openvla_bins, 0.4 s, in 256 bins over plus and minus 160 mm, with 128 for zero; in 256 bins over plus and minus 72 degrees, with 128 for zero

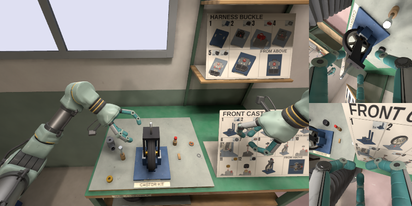R 331 128 471, -26 56 78, 91 42 0, 26, tips 0 -21 133, 18 10 132, -18 10 132. L -99 118 544, 69 65 33, -65 34 68, 78, tips 0 47 147, 41 -24 147, -41 -24 147. Base. Camera 614, 0 -80 -60

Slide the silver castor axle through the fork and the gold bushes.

128 128 128 128 128 128 47 128 128 128 128 128 128 128 128 128 110 133 128 150 143 174 141 128 128 128 128 128 128 128 128 128 128 128 128
